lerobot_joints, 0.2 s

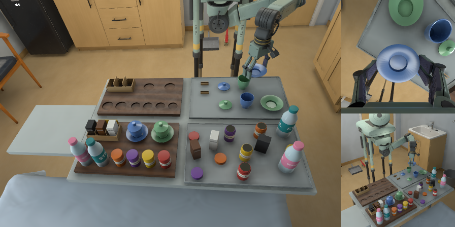R joints -90 109 71 116 65 98 -72, 580 183 113, 0 1 -100, 66 -75 0, 94. Torso joints 552. Base. Camera 1445 16 804, -63 -19 -76, -18 98 -10
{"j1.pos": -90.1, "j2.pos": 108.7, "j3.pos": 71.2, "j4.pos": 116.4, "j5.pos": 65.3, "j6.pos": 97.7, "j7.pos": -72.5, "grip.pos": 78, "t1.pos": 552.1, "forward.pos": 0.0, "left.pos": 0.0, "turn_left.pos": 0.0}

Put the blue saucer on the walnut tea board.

{"j1.pos": -85.2, "j2.pos": 110.7, "j3.pos": 70.5, "j4.pos": 118.9, "j5.pos": 62.6, "j6.pos": 95.8, "j7.pos": -80.1, "grip.pos": 73, "t1.pos": 552.6, "forward.pos": -0.1, "left.pos": 0.1, "turn_left.pos": 0.0}
